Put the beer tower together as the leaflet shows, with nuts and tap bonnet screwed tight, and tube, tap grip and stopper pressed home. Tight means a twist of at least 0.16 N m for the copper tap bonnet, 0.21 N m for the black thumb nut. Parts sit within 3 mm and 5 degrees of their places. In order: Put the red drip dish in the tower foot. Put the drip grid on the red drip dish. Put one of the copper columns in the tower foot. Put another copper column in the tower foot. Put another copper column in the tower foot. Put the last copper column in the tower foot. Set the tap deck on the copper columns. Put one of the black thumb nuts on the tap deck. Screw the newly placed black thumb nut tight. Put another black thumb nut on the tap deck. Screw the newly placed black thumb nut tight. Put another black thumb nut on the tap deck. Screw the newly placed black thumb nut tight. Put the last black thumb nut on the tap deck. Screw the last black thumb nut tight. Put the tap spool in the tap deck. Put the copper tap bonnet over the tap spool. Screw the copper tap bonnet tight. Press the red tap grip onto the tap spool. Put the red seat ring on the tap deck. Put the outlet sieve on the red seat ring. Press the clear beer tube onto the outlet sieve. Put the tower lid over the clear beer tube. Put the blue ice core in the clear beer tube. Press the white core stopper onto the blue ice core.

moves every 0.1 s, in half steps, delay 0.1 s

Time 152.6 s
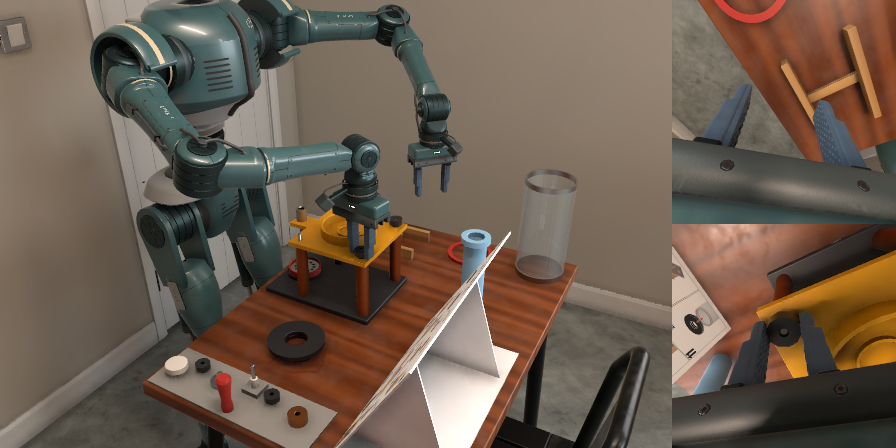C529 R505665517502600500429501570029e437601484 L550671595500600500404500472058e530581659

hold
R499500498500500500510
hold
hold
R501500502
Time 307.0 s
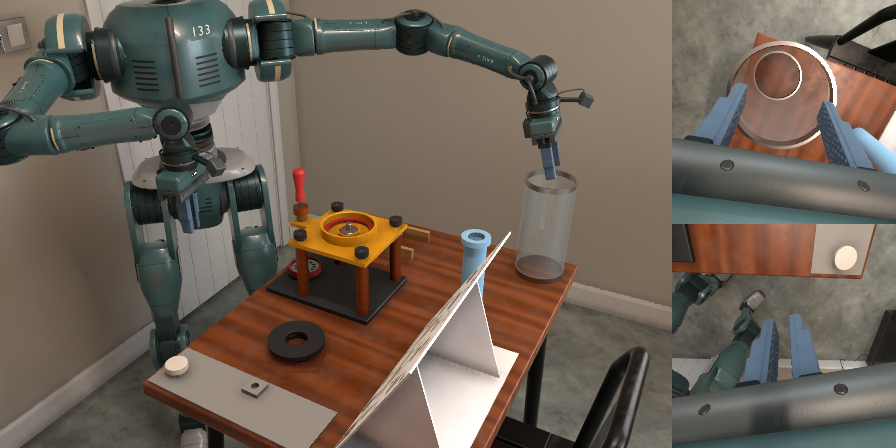C529 R423642507500600499472499404012e348592505 L610641556524596489458500409066e539575608

L500534500
L500542500
L500538500498500501518
L500522500
hold
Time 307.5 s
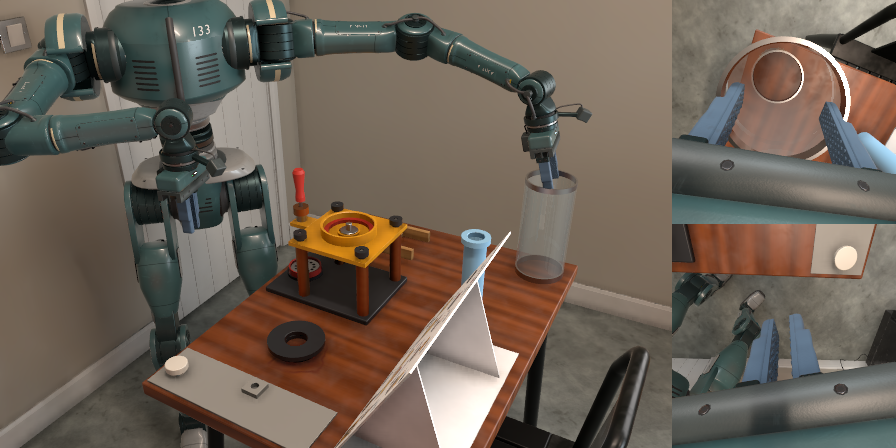C529 R423642507500600499472499404012e348592505 L610650556523597488458499409080e539577605

hold
hold
hold
L493478500500504500511
L480456498500510500500
L454438493500520500500
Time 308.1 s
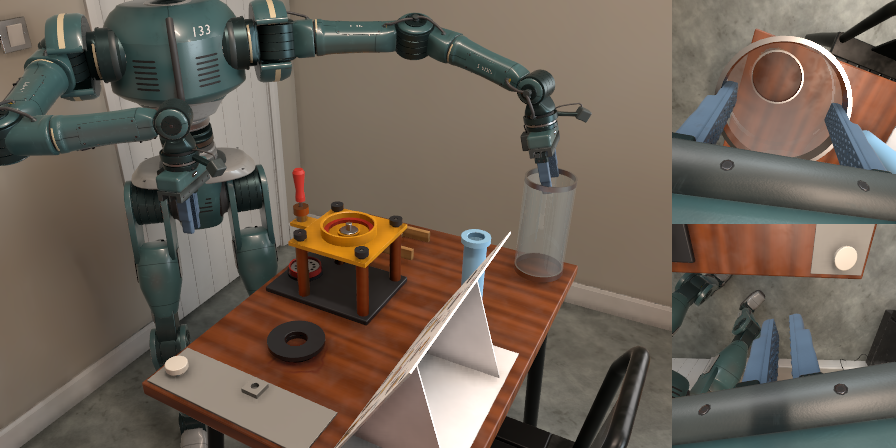C529 R423642507500600499472499404012e348592505 L609646556523597488455499411083e539576609

L431430490500528500500
L416424487500534500500
L410420486500538500500
L407418485498540501500
L406418486498540501500
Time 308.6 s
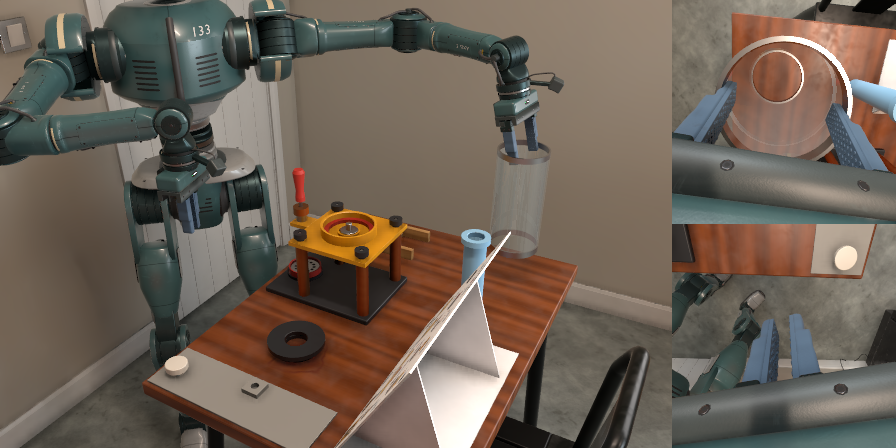C529 R423642507500600499472499404012e348592505 L588626553519596482430500428084e536579626

L407420488498540501500
L407422488500540500500e493512516
L401426487500540500500e498508508
L396432485498538501500e499502503
L389444485498540501500e499504498
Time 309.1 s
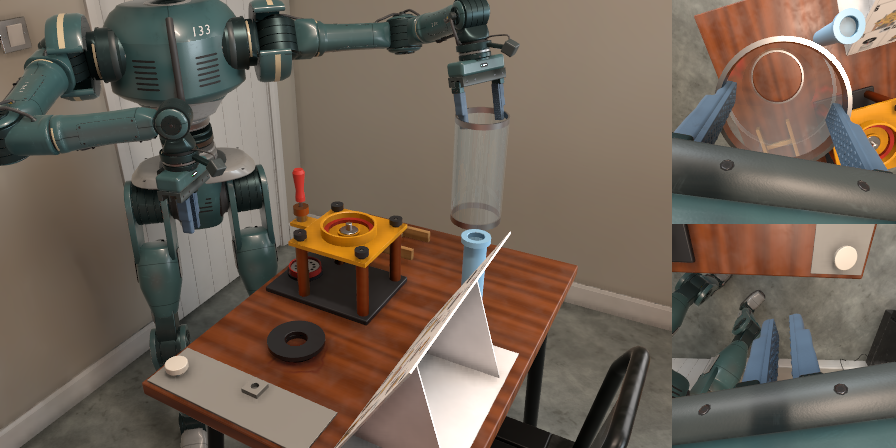C529 R423642507500600499472499404012e348592505 L563607550512596476410501457084e535581630

L386454484500540500500
L383466483500540500500
L379476484501540502500
L377488485501540502500
L372496485501540502500
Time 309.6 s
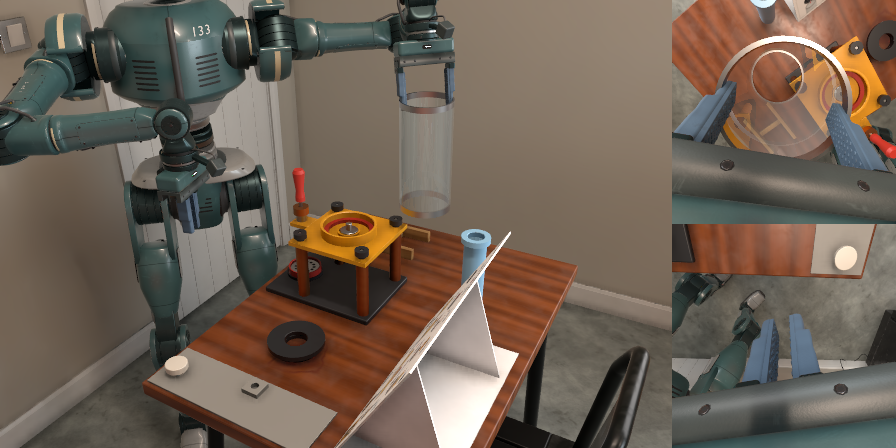C529 R423642507500600499472499404012e348592505 L532599546504596474400501491084e536579628

L374502484501540502500
L375504486501538502500
L388506488501526502500
L402508488
L432512491
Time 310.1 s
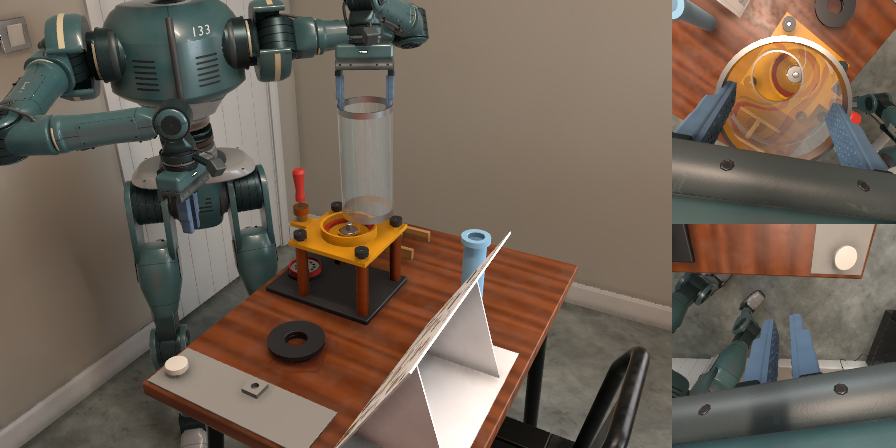C529 R423642507500600499472499404012e348592505 L503601543497597474401501516084e538574620

L462516495
L485514498
hold
hold
hold
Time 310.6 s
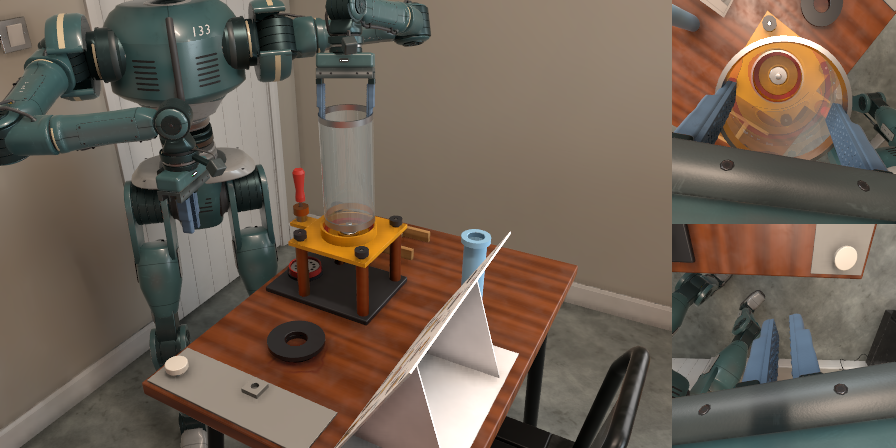C529 R423642507500600499472499404012e348592505 L498604542496597474401501516084e538573617

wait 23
L498502501498500501500
L498508501
L498514501498500501500
L500518500
L501520502
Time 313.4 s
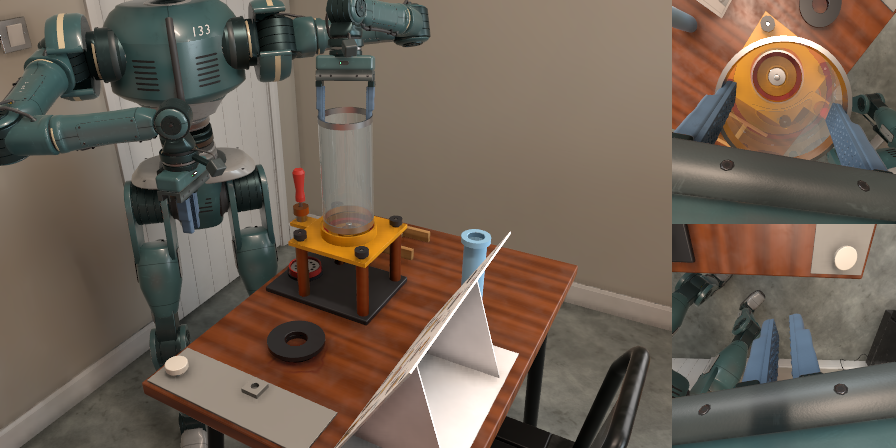C529 R423642507500600499472499404012e348592505 L497606542496596473401500516084e538573618

L500520500
L500514500
hold
hold
hold
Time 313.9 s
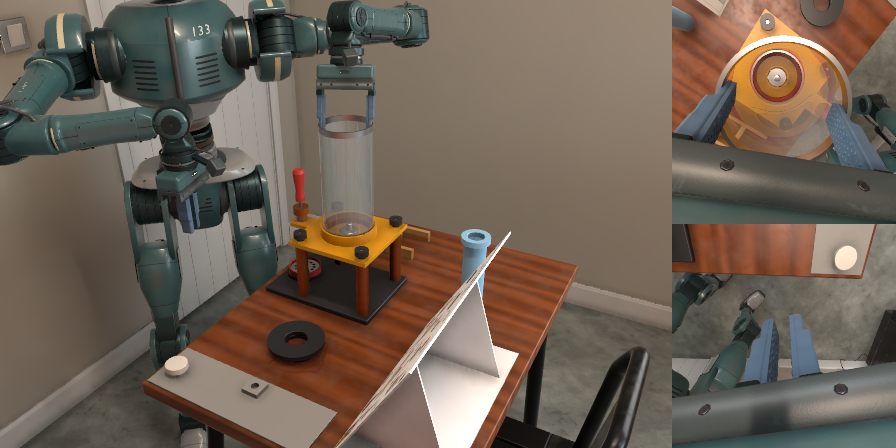C529 R423642507500600499472499404012e348592505 L497609542495596474401500516084e538574619

hold
L500510500
L500518500
L500526500
L500532500
L500534500
L501530502
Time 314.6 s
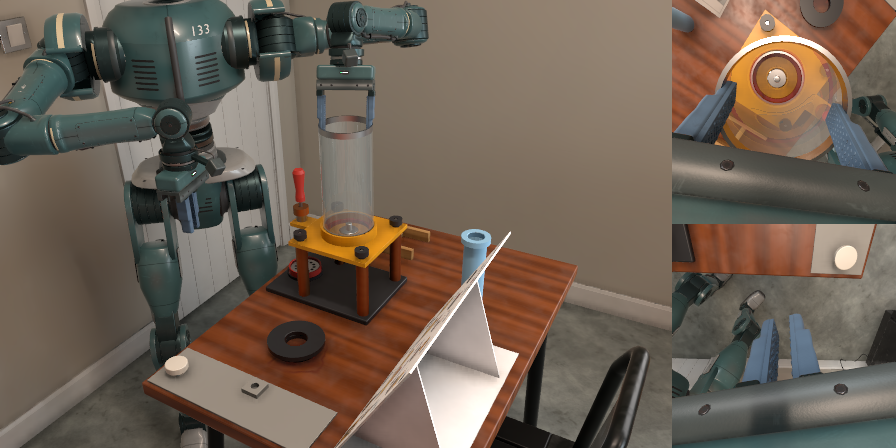C529 R423642508501600499472499404012e348592505 L497610542495596473401500516084e538574620

L500518500
L498506501
L498504501
hold
hold
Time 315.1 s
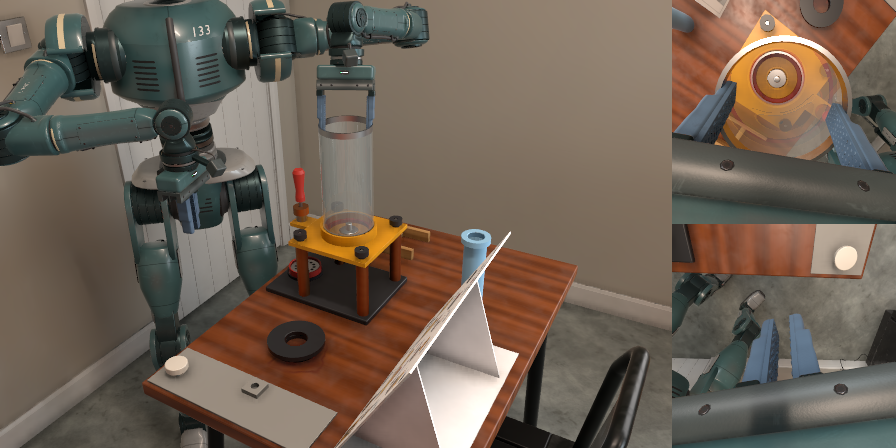C529 R423642507500600499472499404012e348592505 L497610542495596473401500516084e538575620

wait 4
L498498501
L498492501
L498490501
hold
hold
hold
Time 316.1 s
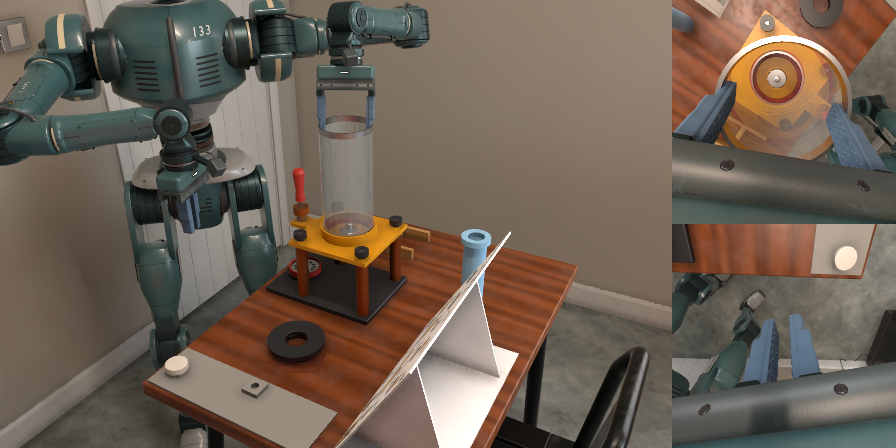C529 R423642507500600499472499404012e348592505 L497610542495596473401500516084e538575620

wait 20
L498490501500502500490
L498490501500502500490
L498490501500502500490
hold
hold
hold
L499494503501500502489
hold
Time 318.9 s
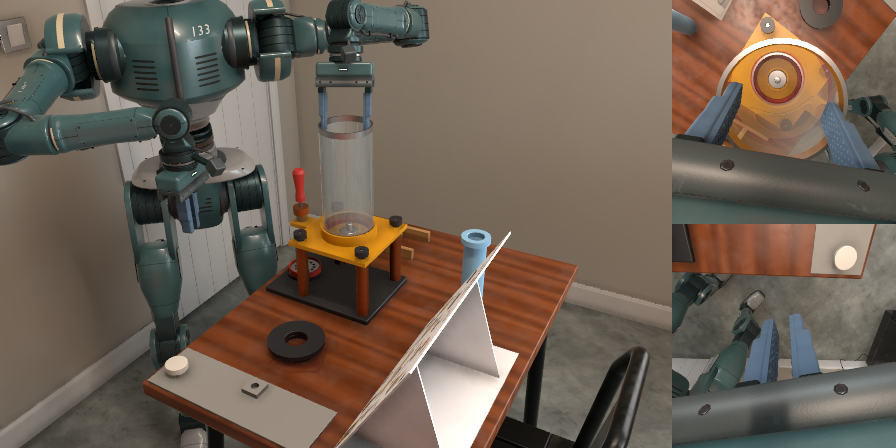C529 R423642507500600499472499404012e348592505 L497608542496596472401500517071e538574619

hold
hold
hold
hold
R492520491 L500482500
R482542481 L500460500
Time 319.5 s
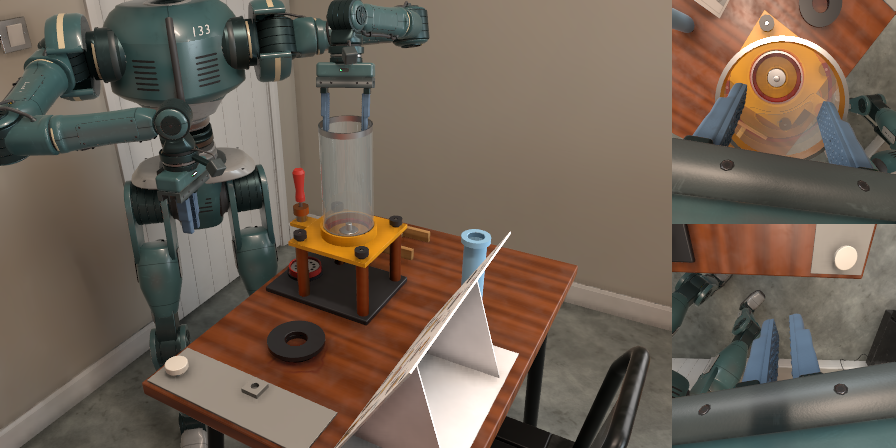C529 R423642507501600499473499404012e348592505 L497608542495596473401500517066e538574620

R471566471 L500440500
R466576467 L500430500
R465582465 L500430500
R469574467 L500438500502500499507e499470482
R475558473 L500452500e499474482
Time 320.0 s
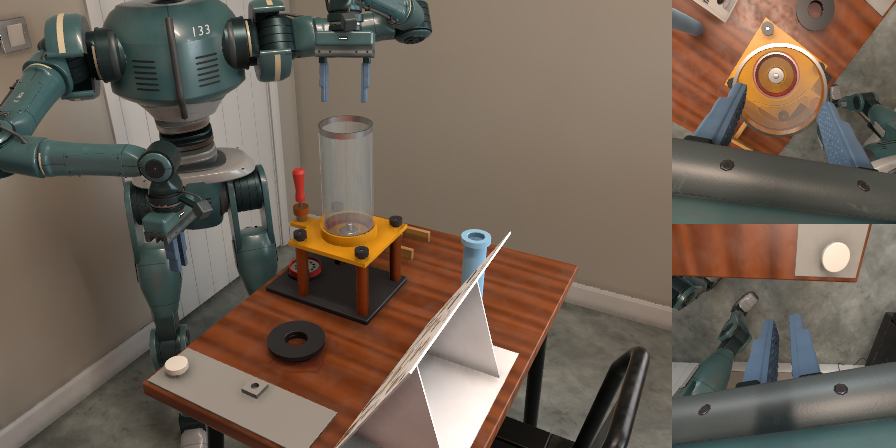C529 R415662498500600499472499404012e340600507 L497591542495596473401500517069e538569614

R483540482 L500464500e499484487
R490520492 L500484500e500494493
R498506497 Le500496500
hold
R500500500
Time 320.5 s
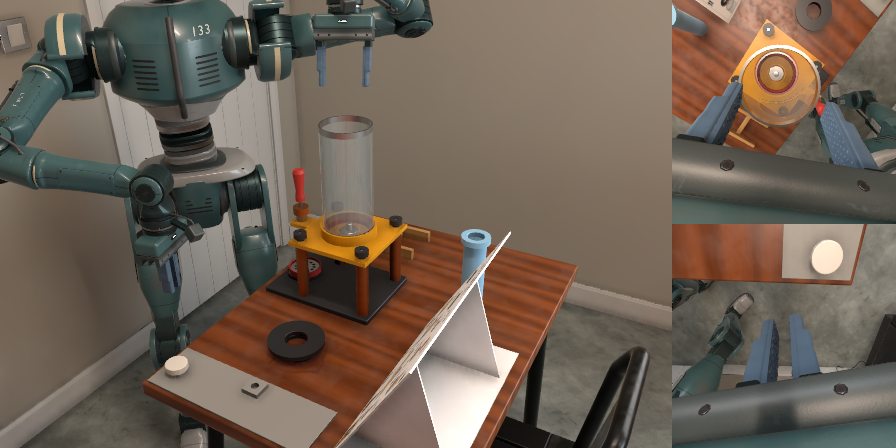C529 R413668496501600499473499404012e339602508 L497586542496596474401500517073e538566613

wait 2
B500500505
B500500518
B501500536
L501500502 B501501552
B501501560
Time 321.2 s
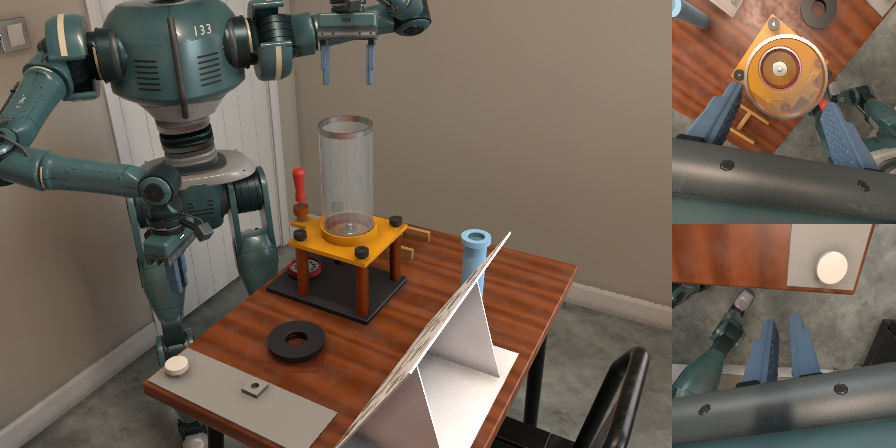C529 R418668496501600499477499403012e344602505 L500586547497596474401500512073e537566619

B501501561
B501500555
B500500541
B500500523
B501501512
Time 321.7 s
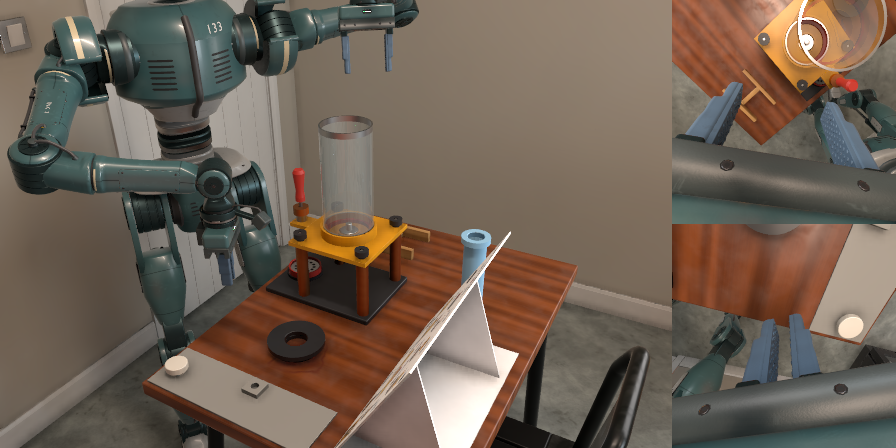C529 R441668502501600499498499400012e367602495 L511586569503596473400500491073e532567648

B504502518
B508503536
B511505552
B512506561
B512506561
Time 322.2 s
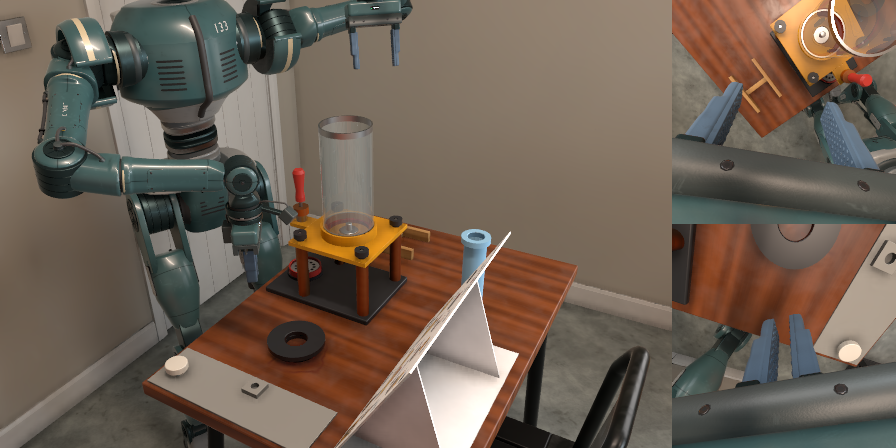C529 R456668505501600499510499401012e387602488 L518586579506596474402500479073e529566662

B511505554
B508504539
B504502520
hold
hold
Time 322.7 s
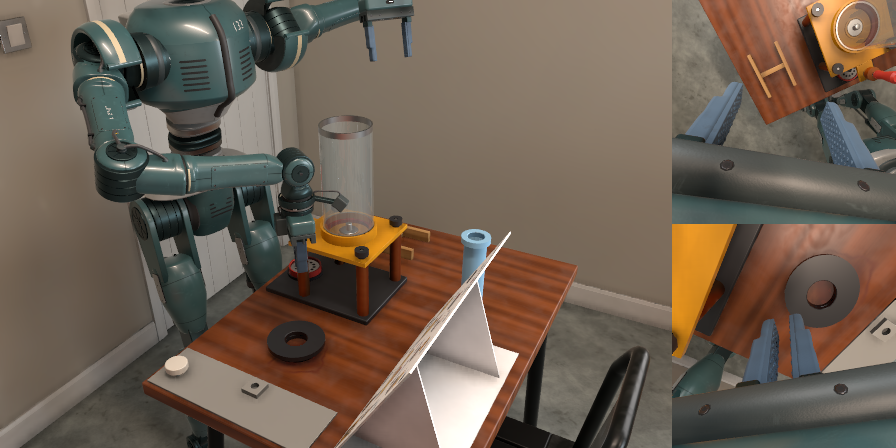C529 R475668511501600499524499403012e404602485 L525586594509596475406500465073e524567675

hold
hold
hold
hold
R497522488500504500500
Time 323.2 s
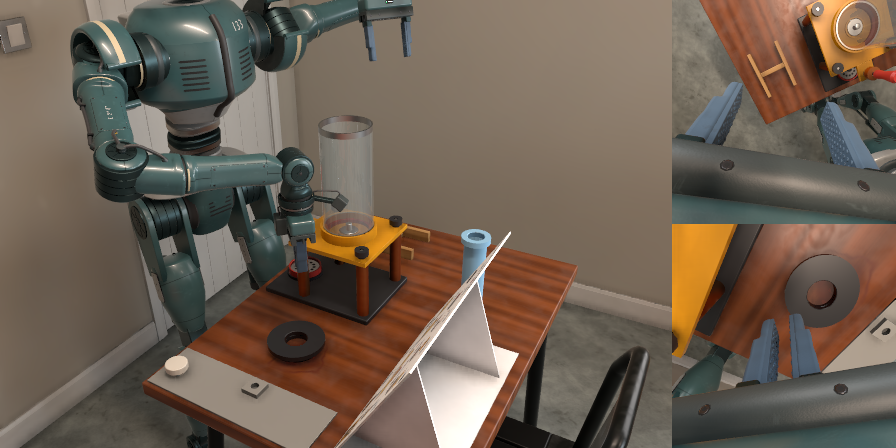C529 R474668511501600499524499403012e404602485 L524586594509596475406500465073e524566675

R494546474500510500500
R488572461500518500500
R486584450500524500500
R485590448500526500500
R489582453499524498500
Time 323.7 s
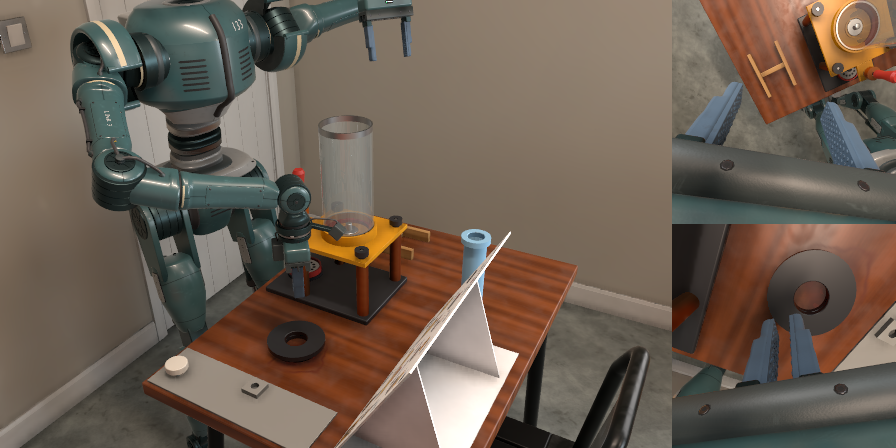C529 R472683502501600500510500401012e401609487 L524586594509596475406500465073e524566675

R491566468499518498500
R494546482500512500500
R498524492
hold
hold
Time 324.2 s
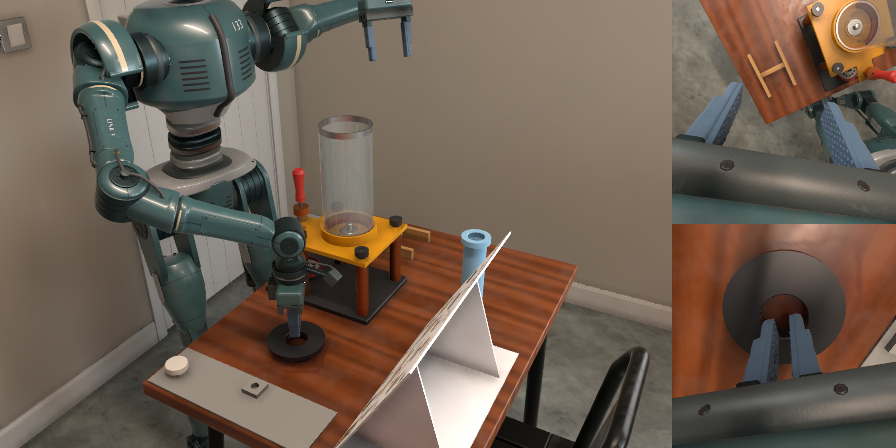C529 R471696495501600500498500400012e400614489 L524586594509596475406500465073e524566675

hold
R502516499
R502532499
R501538502
R500530500499500498514
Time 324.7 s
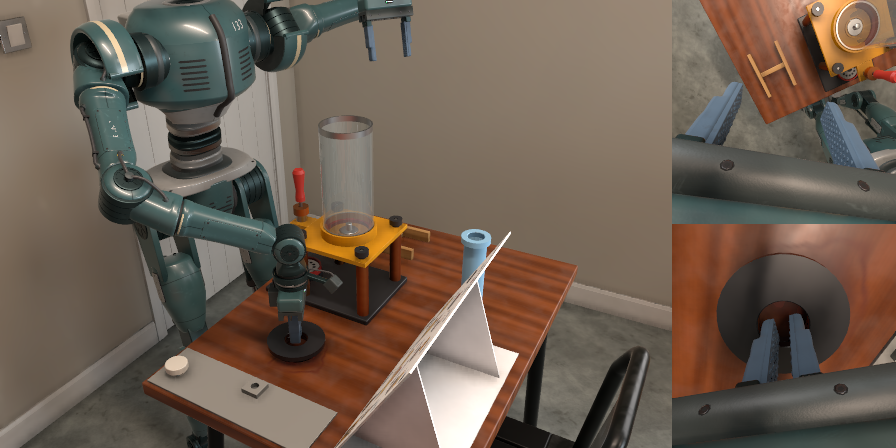C529 R471701495501600500498500400012e402616491 L524586594509596475406500465073e524566675

R498520501
hold
hold
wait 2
R503476501500498500509
R503448501500496500500
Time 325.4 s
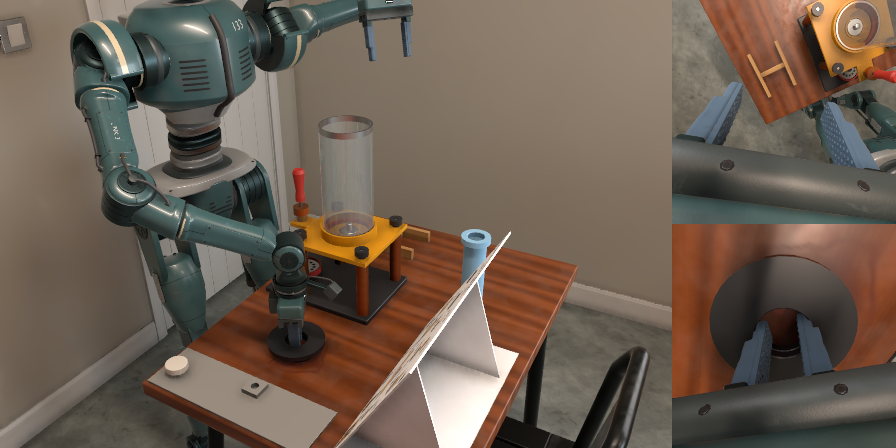C529 R471703496502600499498499400025e402617491 L524586594509596475406500465073e524566675

R501418497500494500500
R497400499501490502500
R500388500501486502500
R500382500500486500500
R502378499500486500500
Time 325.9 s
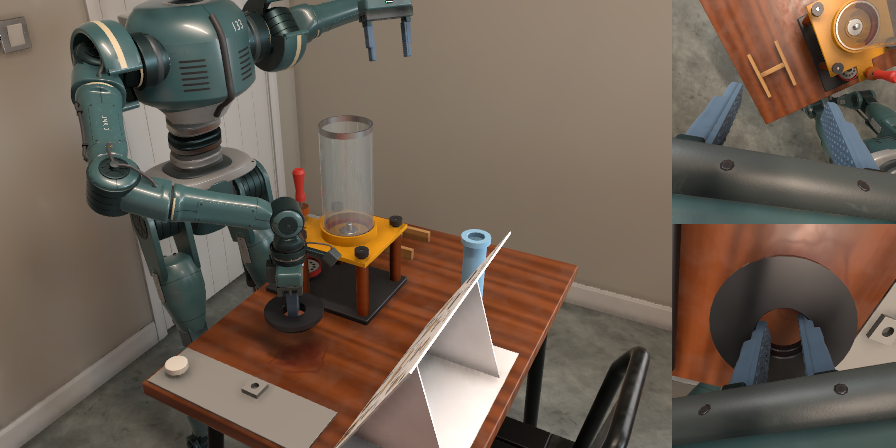C529 R470679496501600499507499400027e397605484 L524586594509596475406500465073e524566675

R500380500501486502500
R500380500503484501500
R500380500500484500500
R500382500500486500500
R500380500500486500500
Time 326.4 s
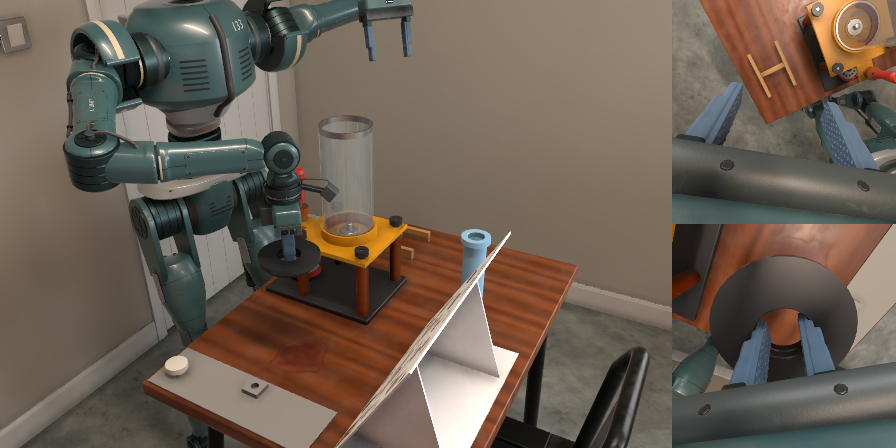C529 R470651496501600499519499402027e396594480 L524586594509596475406500465073e524566675

R500380500501486502500
R501380502501486502500
R503380501500486500500
R506382506500484500500e514424503
R516392528500484500500e522408510
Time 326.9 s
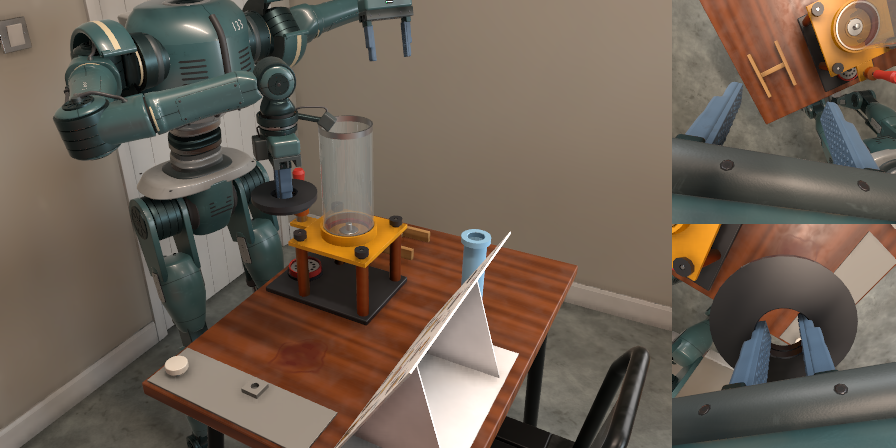C529 R470616496501600499533499406027e398575478 L524586594509596475406500465073e524566675

R531406552500486500500e541408522
R546438577500486500500
R557464592500486500500
R561482599500486500500
R560488601500486500500
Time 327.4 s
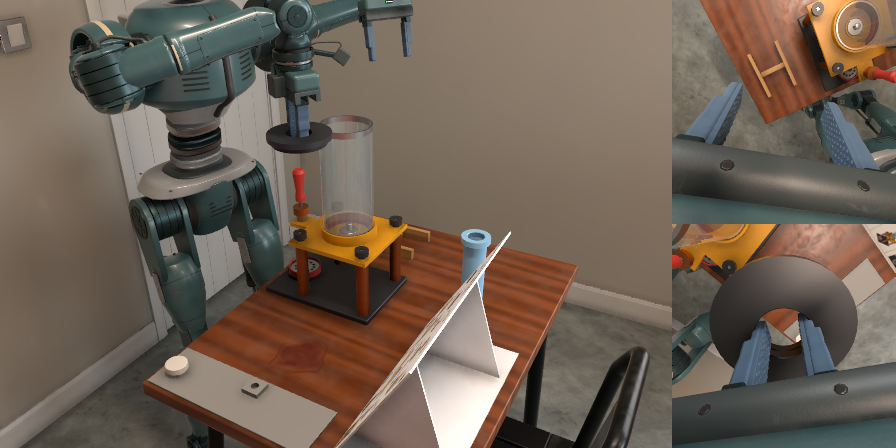C529 R480599514501600499545499411027e415560487 L524586594509596475406500465073e524566675

R560490601500486500500
R560492601500486500500
R555498593502486499500
R546506577502488499500
R528520546499492498500
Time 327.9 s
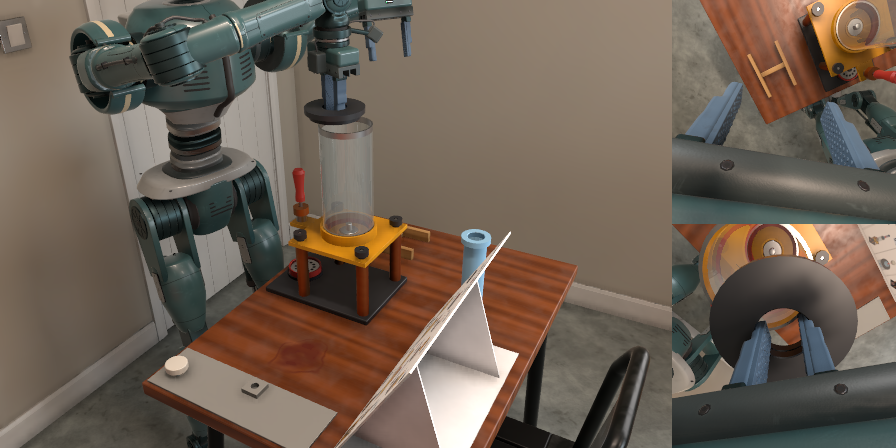C529 R495597539500600499556499417027e433558503 L524586594509596475406500465073e524566675

R511530519499496498500
R502524503
hold
hold
hold
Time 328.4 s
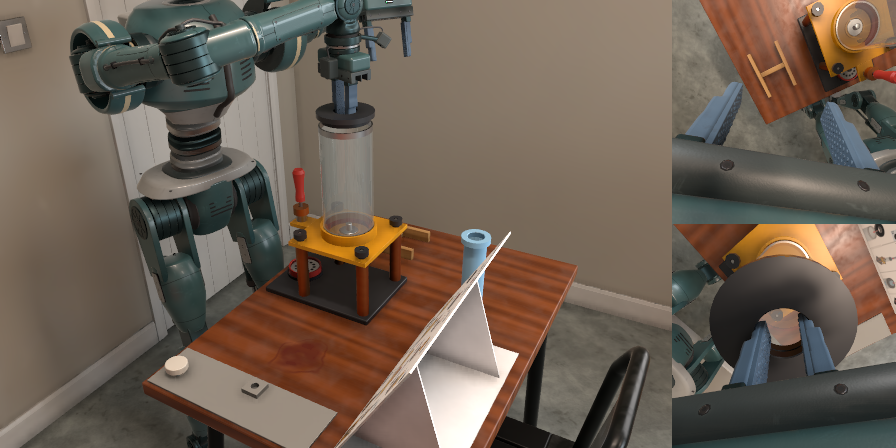C529 R498602543501600499559498419027e435560504 L524586594509596475406500465073e524566675

hold
hold
R499498498
hold
hold
hold
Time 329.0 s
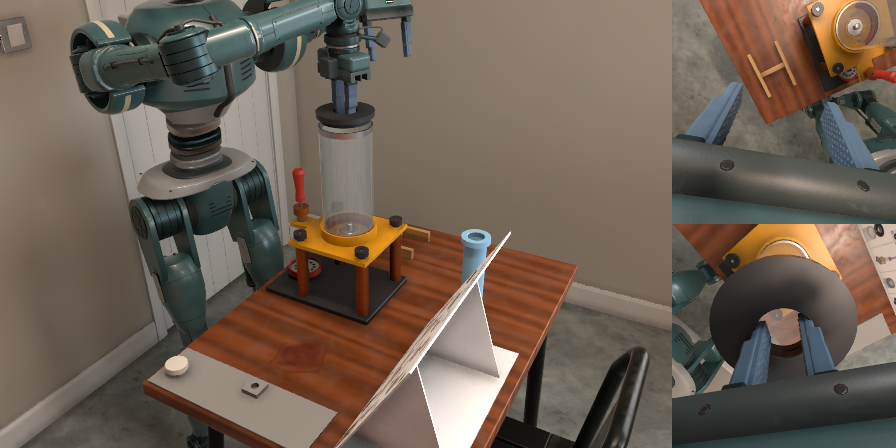C529 R498602543501600499559498419027e435560504 L524586594509596475406500465073e524566675

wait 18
R500500500508498505500
R500504500511498507500
R500508500509500507500
R500510500
R500508500
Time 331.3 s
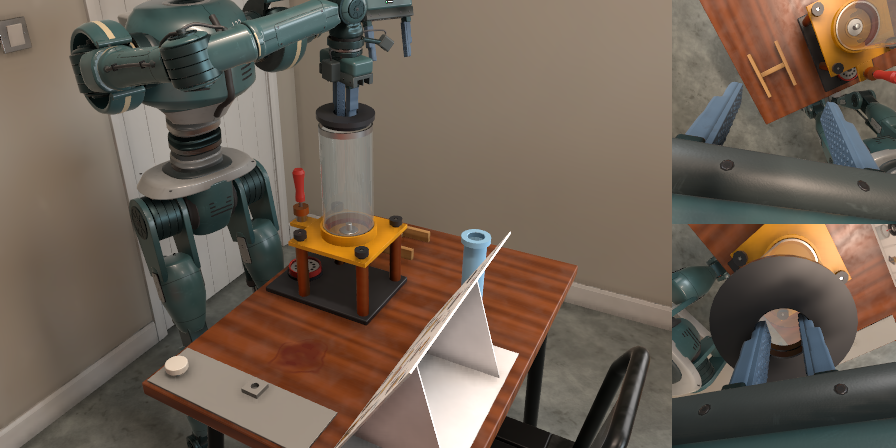C529 R498603543497600504559505420027e435562504 L524586594509596475406500465073e524566675

R501504497
R501504497494500494500
R502508499489500493500
R499512503491500493500
R499512503496500498500
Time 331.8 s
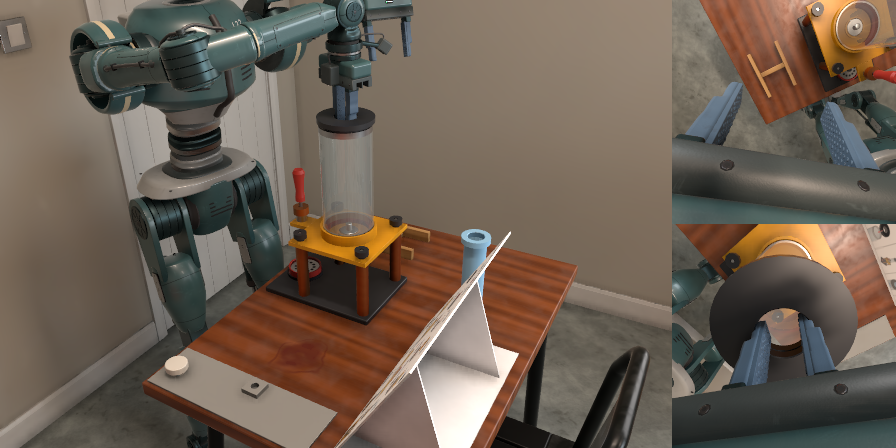C529 R498605543500600499559499419027e435562504 L524586594509596475406500465073e524566675

R500508500
R500502500
hold
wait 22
R500500500500500500490
R500500500500500500490
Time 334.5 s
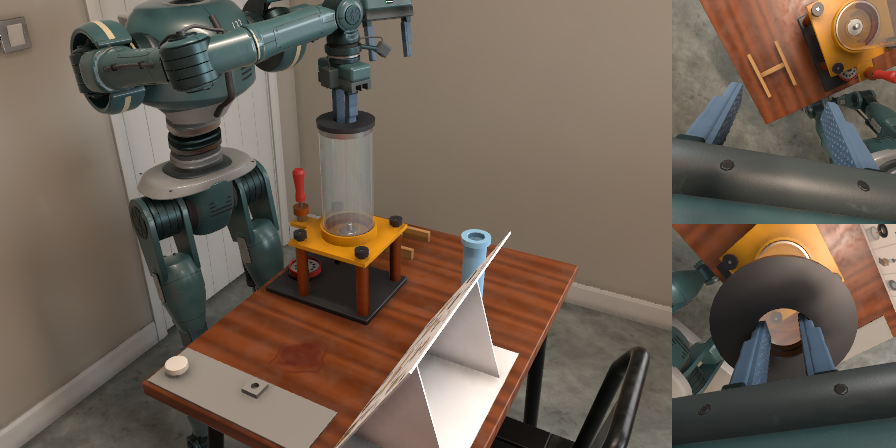C529 R498606543501600499559499419023e435563503 L524586594509596475406500465073e524566675

R500500500500500500490
hold
hold
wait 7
R500476500 L508514482
R493454497 L518532459
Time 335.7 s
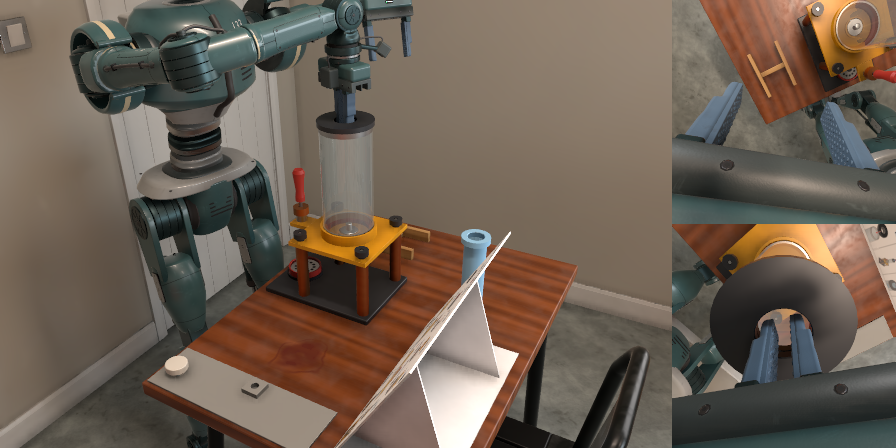C529 R498606543501600499559499419013e435562504 L524586593510596475406500465073e524566674

R472446480 L527548440500498500500
R447454457500500500540e450468460 L534560424500494500500
R425480440500500500540e429480440 L538566412500492500500
R413510433500500500540 L539570409500490500500
R411534432501500502537 L541570408499490498500
